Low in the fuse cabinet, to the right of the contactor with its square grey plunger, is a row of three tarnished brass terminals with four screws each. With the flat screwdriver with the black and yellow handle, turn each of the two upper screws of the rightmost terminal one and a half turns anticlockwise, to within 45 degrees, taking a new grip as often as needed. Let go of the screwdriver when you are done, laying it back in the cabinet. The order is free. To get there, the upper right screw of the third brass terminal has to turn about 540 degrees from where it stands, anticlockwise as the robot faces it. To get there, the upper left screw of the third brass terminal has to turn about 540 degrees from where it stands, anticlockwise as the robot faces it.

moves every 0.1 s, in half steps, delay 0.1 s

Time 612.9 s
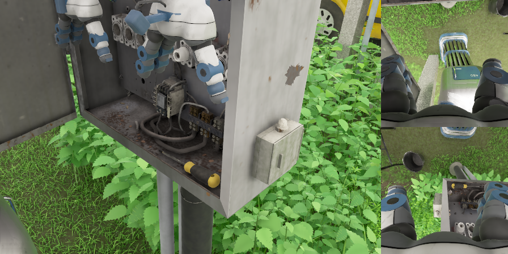C530 R494549371500600500430500571115t500428616i515570617m485570617e465469304 L443555426500600500570500429115t500572616i515429617m485429617e377469401

hold
R500502500 L500502500
R500512500e500512500 L500512500e500512500
R498524499e498526499 L498524499e500526500
R498534499e498538499 L498534499e498538499
R500542500e500542500 L500542500e500542500
R500552500e503544502 L500552500e503544502
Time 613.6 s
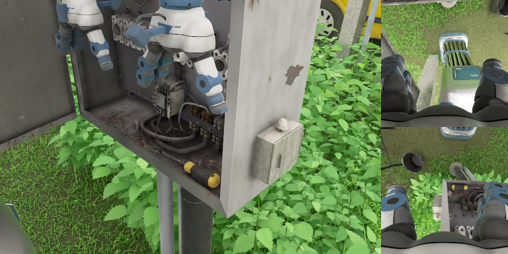C530 R494554371500600500430500571115t500428616i515570617m485570617e465474304 L443560426500600500570500429115t500572616i515429617m485429617e377474401

R500550500e503542502 L500552500e503542502
R501544498e500540500 L500544500e502540501
R498540499e500540500 L498538499e500540500
R498536499e498540499 L498536499e498540499
R500536500e498540499 L498538499e498540499
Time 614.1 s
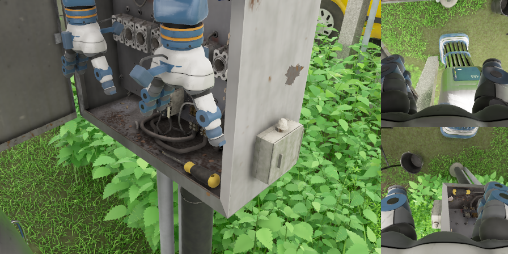C530 R494567371500600500430500571115t500428616i515570617m485570617e465485304 L443573426500600500570500429115t500572616i515429617m485429617e378486401

R500540500e500540500 L500540500e500540500
R500542500e500540500 L500540500e500540500
R500540500e500540500 L500540500e500540500
R498538499e501540498 L500538500e500540500
R498536499e499540497 L500536500e498540499
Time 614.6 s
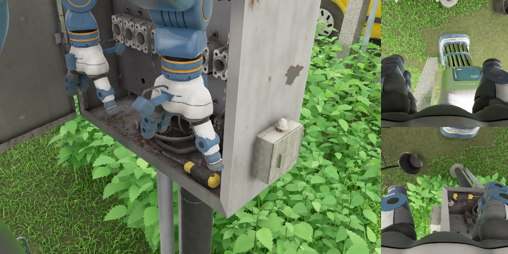C530 R494578371500600500430500571115t500428616i515570617m485570617e465497304 L443584426500600500570500429115t500572616i515429617m485429617e378497401

R501540498e498540499 L499540497e500540500
R500538500e500540500 L499538497e498540499
R500538500e500540500 L500538500e500540500
R500534500e498540499 L500536500e498540499
R498526499e497538498 L498528499e495538497
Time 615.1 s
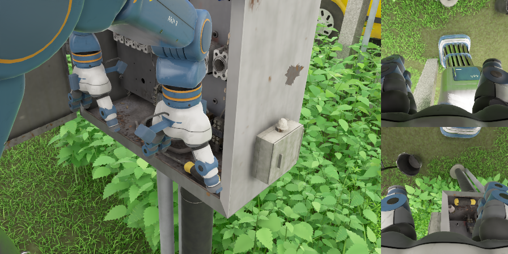C530 R494589371500600500430500571115t500428616i515570617m485570617e465508304 L443595426500600500570500429115t500572616i515429617m485429617e378508401

R498514499e497524498 L498514499e497524498
hold
hold
hold
hold
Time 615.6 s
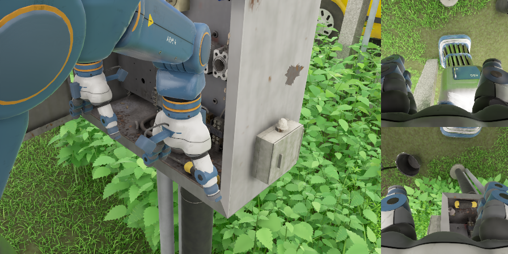C530 R494593371500600500430500571115t500428616i515570617m485570617e465513304 L443599426500600500570500429115t500572616i515429617m485429617e377513401

L500500500
R497504501506500506500t500504500i500495500m500495500 L503502499500504500500t500496500i500505500m500505500
R494510506516500515500t500510500i500489500m500489500 L514504497500514500500t500489500i500511500m500511500
R489518510529500528500t500511500i500489500m500489500 L526508493500524500500t500488500i500512500m500512500
R482526512544500543500t500510499i500490499m500490499 L537510491500534500500t500489499i500511499m500511499
